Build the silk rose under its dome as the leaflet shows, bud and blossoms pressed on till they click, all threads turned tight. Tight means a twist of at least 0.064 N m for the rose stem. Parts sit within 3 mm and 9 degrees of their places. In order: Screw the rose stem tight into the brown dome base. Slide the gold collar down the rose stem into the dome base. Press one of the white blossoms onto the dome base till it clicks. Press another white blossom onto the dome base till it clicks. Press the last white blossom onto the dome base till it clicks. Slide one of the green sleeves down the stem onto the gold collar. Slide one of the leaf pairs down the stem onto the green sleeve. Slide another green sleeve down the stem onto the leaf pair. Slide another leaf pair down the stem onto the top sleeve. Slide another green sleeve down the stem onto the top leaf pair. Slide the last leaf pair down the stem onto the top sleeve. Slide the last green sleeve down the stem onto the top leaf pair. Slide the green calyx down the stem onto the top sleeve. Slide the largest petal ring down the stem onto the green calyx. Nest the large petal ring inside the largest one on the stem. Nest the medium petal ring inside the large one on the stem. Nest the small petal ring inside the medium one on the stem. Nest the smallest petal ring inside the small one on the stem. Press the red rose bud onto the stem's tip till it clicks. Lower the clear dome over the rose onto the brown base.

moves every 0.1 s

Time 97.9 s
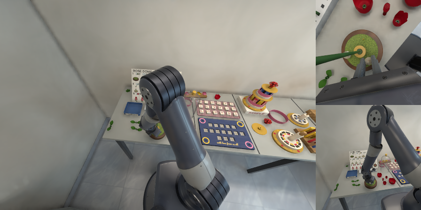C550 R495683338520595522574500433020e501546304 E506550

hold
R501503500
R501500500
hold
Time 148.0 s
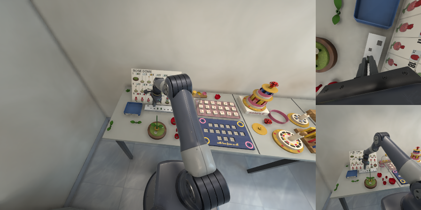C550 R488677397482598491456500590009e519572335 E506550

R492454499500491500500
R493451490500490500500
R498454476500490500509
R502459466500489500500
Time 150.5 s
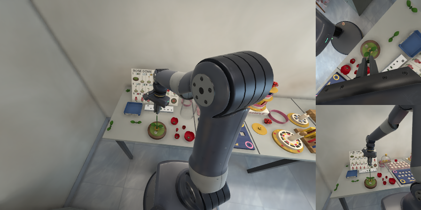C550 R496633347489598484418500558010e529530289 E506550

R501509500
R501507500
R501507500
R501507499
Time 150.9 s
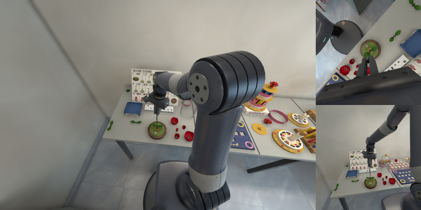C550 R496637347490598484418501558010e528531291 E506550

R501507499
R501506499
hold
hold
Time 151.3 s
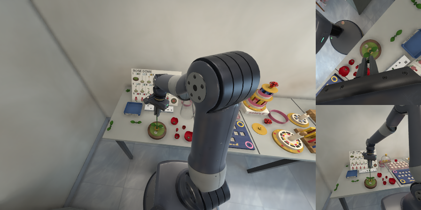C550 R496639347490598484418501558010e527531292 E506550

hold
hold
R501500500
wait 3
R501508499
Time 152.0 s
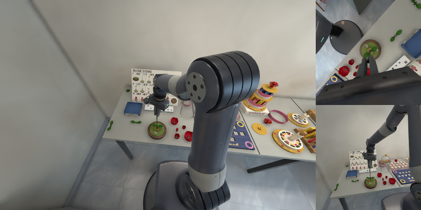C550 R496640347490598484418501558010e527531293 E506550

R500517499498500501500
R500520500494500505500
R500519500489500509500
R500519499486500511500
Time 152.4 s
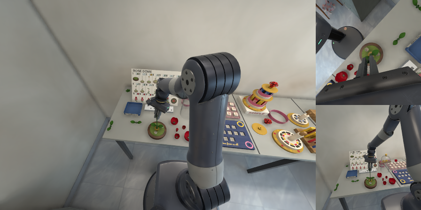C550 R496649347481594472418501557010e526535301 E506550

R500519499486500510509
R500519499487500510500
R500519499489500509500
R500518499493500506500
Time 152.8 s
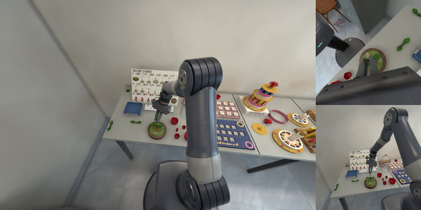C550 R496658346469584455418501557010e527545315 E506550

R500516499
R500509499
R500502499500500500500
hold
hold
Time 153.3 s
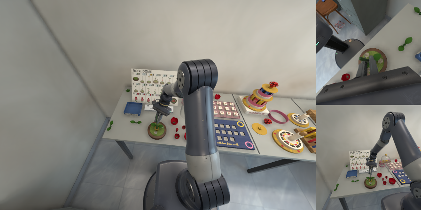C550 R496661346469583454418501557010e527548319 E506550

hold
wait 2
R501507499
R501514499
R500517499
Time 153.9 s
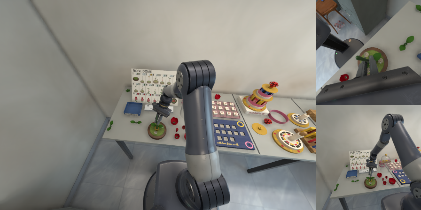C550 R496664346469583454418501557010e527550320 E506550

R500516498
R500513499
R501509499
R501504499
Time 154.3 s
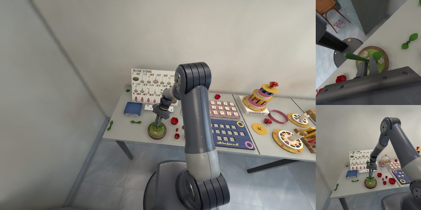C550 R496670346469583454418501557010e526553323 E506550

hold
hold
R500499499500500500512
hold
hold
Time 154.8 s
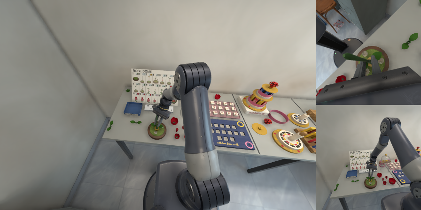C550 R495670346469583454418501557022e526553323 E506550

hold
hold
hold
R505490504
R508480510500500500503
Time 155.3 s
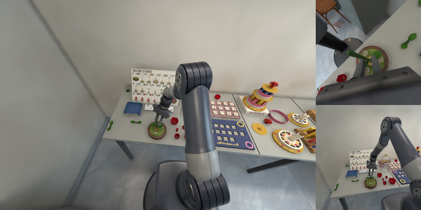C550 R497667347469583454418501557022e526552323 E506550

R508475515501500500500
R504476519501499499500
R487489523504497498500
R469502526506494497500
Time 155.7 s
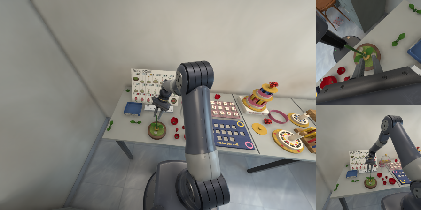C550 R493661357472586457416500555025e526551322 E506550

R458510518507493496500
R453512507508493496500
R451512500508494496500
R453512497508494496500
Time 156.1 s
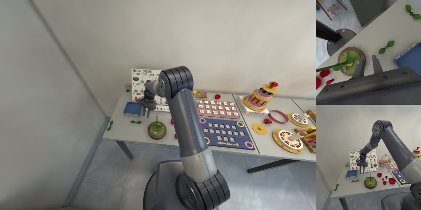C550 R473666360482592464411500545025e513556322 E506550

R452512495508494497500
R451511494508494497500
R451512493508493497500
R452511494508493498500
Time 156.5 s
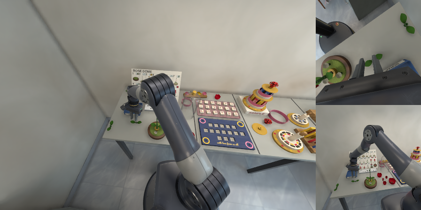C550 R451672357490596474407500536025e499562319 E506550

R453511494508494498500
R452511494508494498500
R451511494508494498500
R452511494508494498500
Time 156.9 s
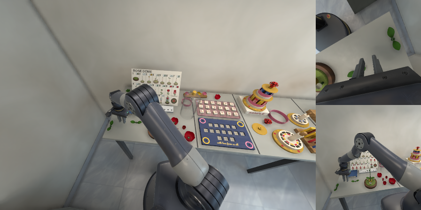C550 R429677354495599485404500527025e485570315 E506550

R453511493508493498500
R453510494508493498500
R458509495508495499500
R464508495506496499500
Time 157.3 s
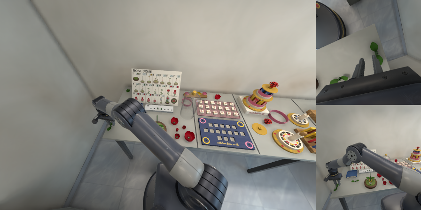C550 R412681352499600495402500519025e473583310 E506550

R474505497504497499500
R483504498503497500500
R492501498
hold
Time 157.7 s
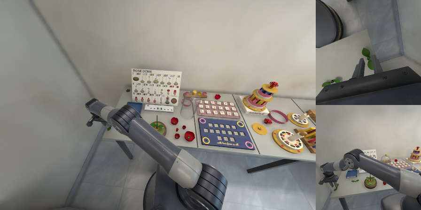C550 R403683351500600499401500515025e468591308 E506550

R501499500
hold
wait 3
R503506505501498500500
R505514510501496500500
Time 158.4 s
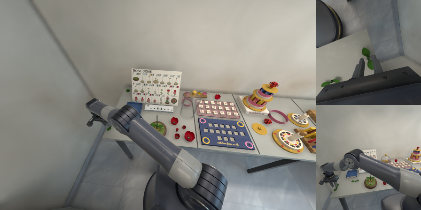C550 R403684352500600500401500513025e468592308 E506550

R505517509501496500500
R503515505
R502513501500499500500
R501511500
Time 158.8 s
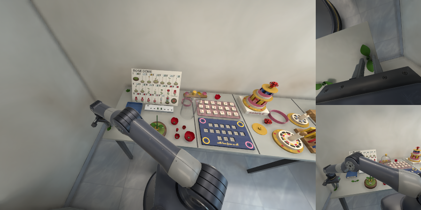C550 R405692355500600500400500510025e468597310 E506550

R501506499
hold
hold
hold
hold
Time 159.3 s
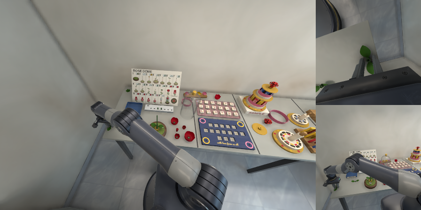C550 R405693354500600500400500509025e468598310 E506550

R500499500500500500497
hold
R501499499500500500497
hold
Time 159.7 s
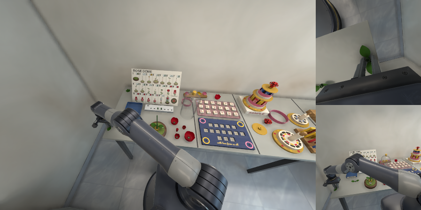C550 R405693355500600500400500509019e468599310 E506550

R501499499501500500497
hold
R501499499500500501497
hold
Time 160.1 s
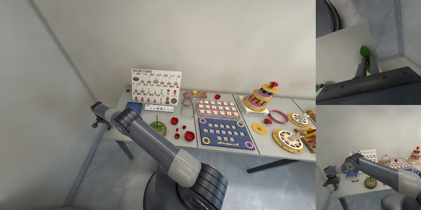C550 R405693354500600501400500509013e468598310 E506550

R501499500500500500497
hold
hold
R501499499500500500496
R501499499500500500509
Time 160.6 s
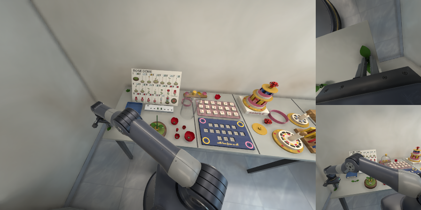C550 R405693355500600500400500509012e468598310 E506550

hold
hold
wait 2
R501488499
R503477499
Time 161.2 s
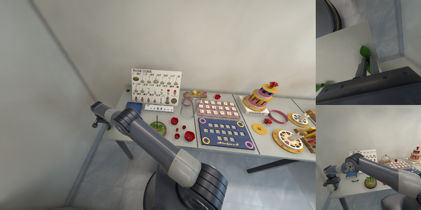C550 R405692354500600500400500509013e468597310 E506550

R513471498
R526470496500501500500
R537470495500502500500
R543472494500502500500
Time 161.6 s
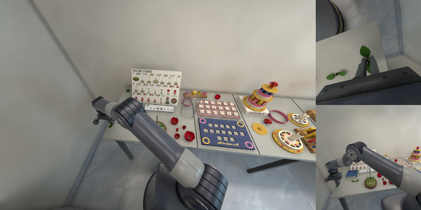C550 R414679354500600501401499511013e474578309 E506550

R546473494500502499500
R547473493500502499500
R546474493500502499500
R547474494500503499500
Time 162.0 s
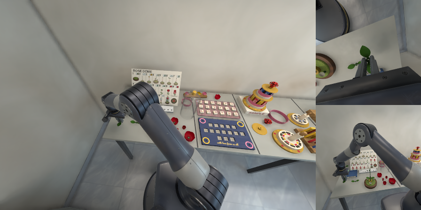C550 R434668351500600501401500514013e487559306 E506550

R547474494
R546474494499502500500
R545474493499502500500
R546473493500502499500
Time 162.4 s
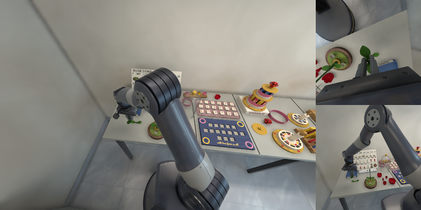C550 R454656349500600501402500517013e501545301 E506550

R547473493500502499500
R546474494500502500500
R546474494500503500500
R545474494
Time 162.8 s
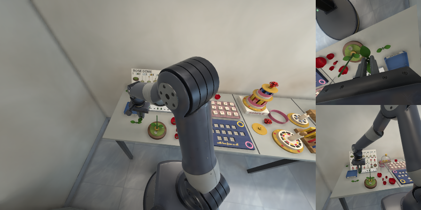C550 R474645347500600501402499521013e515534292 E506550

R539478495500502499500
R534481495
R525486496
R517490498
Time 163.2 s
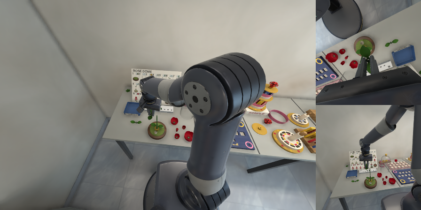C550 R489636345500600501403500523013e525529285 E506550

R509495499500501500500
hold
hold
R500499500
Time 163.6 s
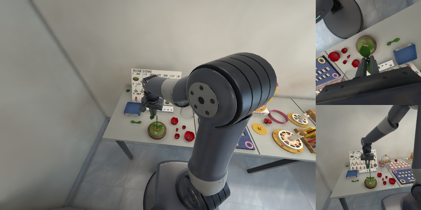C550 R491635345500600501403500524013e526528284 E506550

hold
hold
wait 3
R509501502
R516502504500500499500
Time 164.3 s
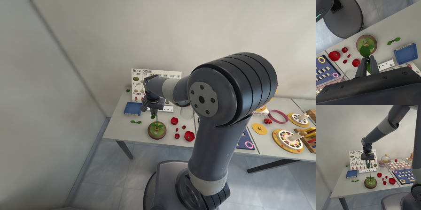C550 R493636346500600501403500524013e526528284 E506550

R515504504
R509507502
R504507501
R501506500
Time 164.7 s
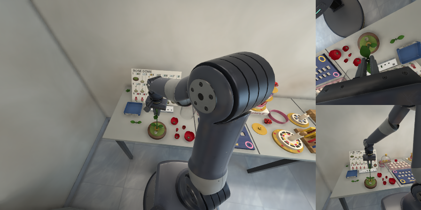C550 R496638347501600501403501524013e527529286 E506550

R501506500
R501506500
R501506499
R501506499
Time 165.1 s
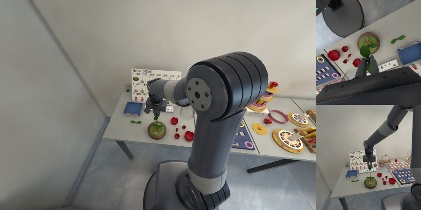C550 R496641347501600501403501524013e526529287 E506550

hold
hold
hold
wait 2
R501507499497499501500
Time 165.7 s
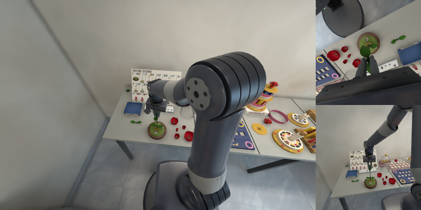C550 R496642347501600500403501523013e526530288 E506550

R501512499494499502500
R500509500490500503500
R500502499486500504500
R500500499483500504500
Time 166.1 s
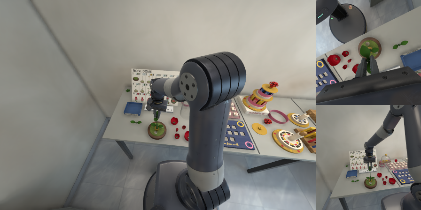C550 R496645347497598483403501523013e524533295 E506550

R500499499482500505500
R501499499482500505500
R501500499483500505500
R500500499483500504500
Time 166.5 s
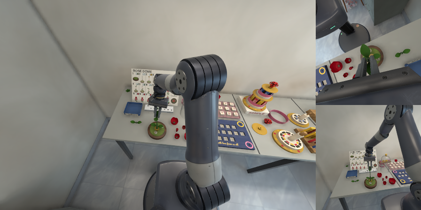C550 R496645347490590457403500523013e524539307 E506550

R500500499483500504500
R500500499483501504500
R501500499485501504500
R501501499495500502500
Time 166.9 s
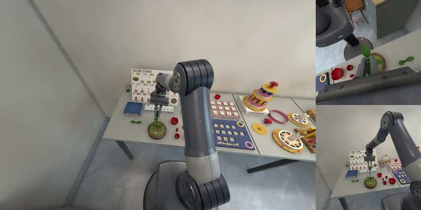C550 R496645347486577438403500523013e524548317 E506550

R500502499505500499500
R500506499508500497500
R501508499506500498500
R501506499504500499500
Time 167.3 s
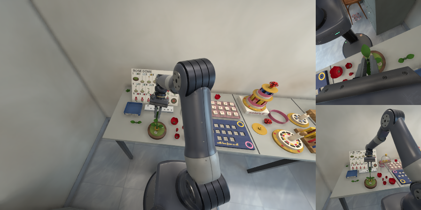C550 R496648347488583445403501523013e523546315 E506550

hold
hold
hold
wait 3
R501507499
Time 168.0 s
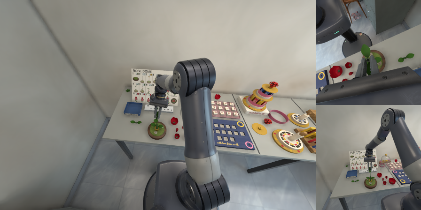C550 R496648347488583446403501523013e523546315 E506550

R501515500
R501518500
R501518499
R501519499
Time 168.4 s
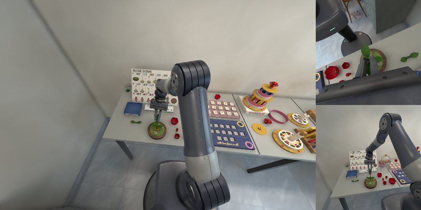C550 R496657347488583446403501523013e522549319 E506550

R501518500
R501518499
R500518499
R501515499
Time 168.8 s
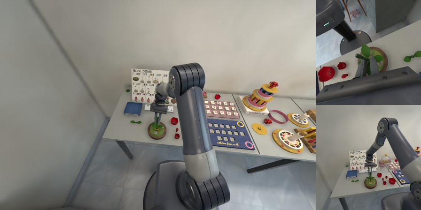C550 R496665346488583446403501523013e521553322 E506550

R501510500
R501506499
hold
hold
R501500499500500500512
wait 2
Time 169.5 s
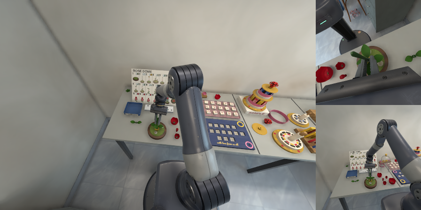C550 R496667347488583446403501523013e521555324 E506550

hold
hold
hold
hold
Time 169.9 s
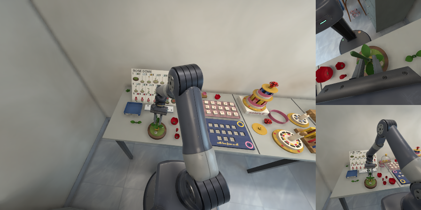C550 R496667347488583446403501523025e521555324 E506550

hold
R502489506
R504479513500500500497
R505474518500501500500
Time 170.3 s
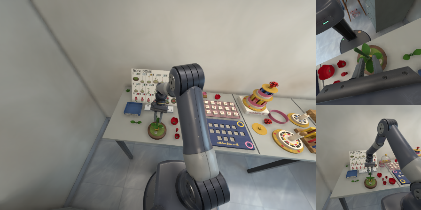C550 R497663350488583446403501523022e522554323 E506550

R504476522501503500500
R501483532505507498500
R498494539507512497500
R497501541508515497500
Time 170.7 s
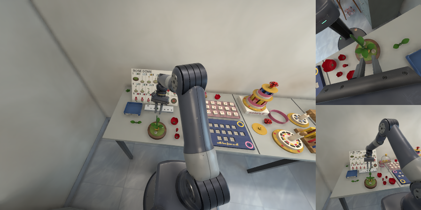C550 R497656363484587452406502534022e524555325 E506550

R497505541509516496500
R498511537509516495500
R498518534509515495500
R499523530509515495500
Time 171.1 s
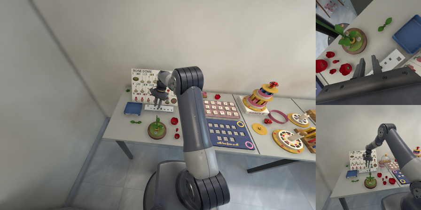C550 R495661380481593468417502555022e524561329 E506550

R499526527508515495500
R499528523507514495500
R500528520507513495500
R501523514506511496500
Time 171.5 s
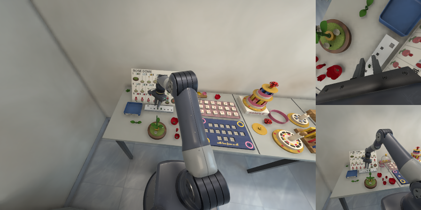C550 R494672390483597481429501570022e522568334 E506550

R500515509504507497500
R500507504502503498500
hold
hold
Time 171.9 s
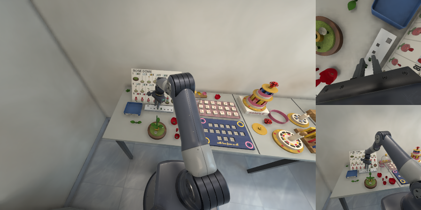C550 R494678394485598487435501576022e521570335 E506550

R501499499
hold
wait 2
R504506501
R506514504
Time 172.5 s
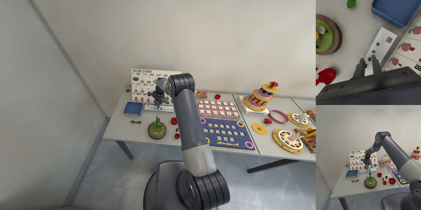C550 R495680395485598487435501576022e521571336 E506550

R505517503
R503515501501500501500
R502512500
R502509500
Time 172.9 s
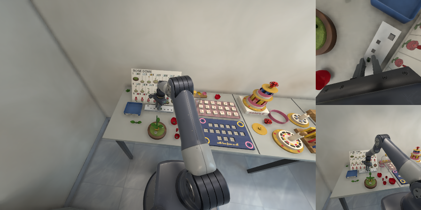C550 R496687396484598487435500576022e522576338 E506550

R501505499
R500501499
hold
hold
hold
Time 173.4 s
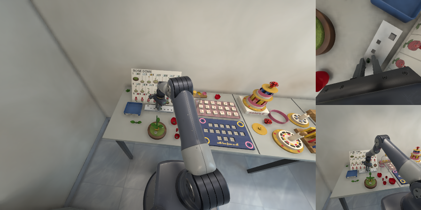C550 R496688396484598487435500576022e521577338 E506550

R501499499500500500497
hold
R501499499500500500497
hold
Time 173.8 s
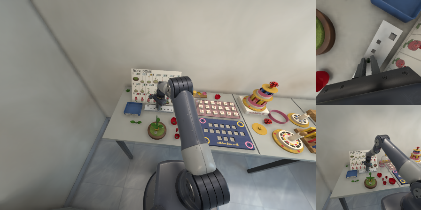C550 R496688396485598487435500576016e522577338 E506550

R501499499500500500497
hold
R501499499500500500497
hold
